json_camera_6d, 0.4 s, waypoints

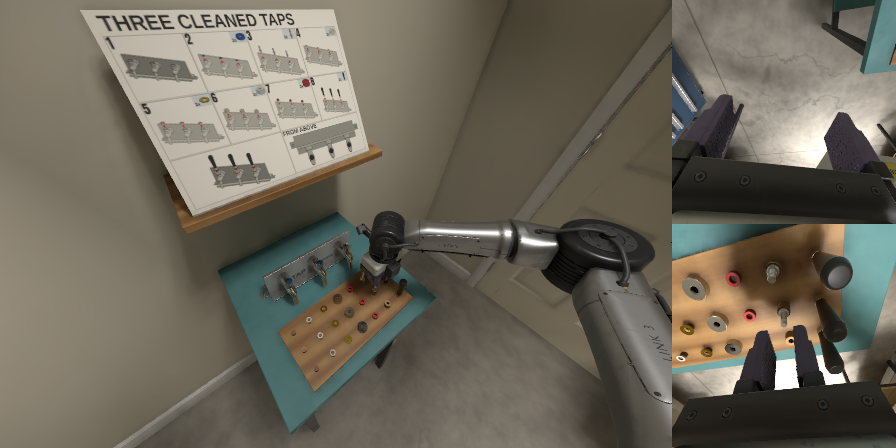R 114 143 614, 0 72 70, 80 -42 43, 22. L -398 189 168, 0 72 69, 95 -22 23, 94. Base. Head -19 44. Camera 1427, 0 -72 -69
{"right": {"position": [0.114, 0.143, 0.614], "rotation": [-0.603, -0.554, 0.574, 0.798, -0.422, 0.431], "gripper": 0.022}, "left": {"position": [-0.398, 0.189, 0.168], "rotation": [-0.324, -0.657, 0.681, 0.946, -0.225, 0.234], "gripper": 0.094}, "base": [0.000, 0.000, 0.000], "head": [-0.329, 0.767]}

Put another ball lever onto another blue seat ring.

{"right": {"position": [0.114, 0.181, 0.649], "rotation": [-0.603, -0.554, 0.574, 0.798, -0.422, 0.431], "gripper": 0.022}, "left": {"position": [-0.398, 0.189, 0.167], "rotation": [-0.324, -0.657, 0.681, 0.946, -0.225, 0.234], "gripper": 0.094}, "base": [0.000, 0.000, 0.000], "head": [-0.329, 0.767]}
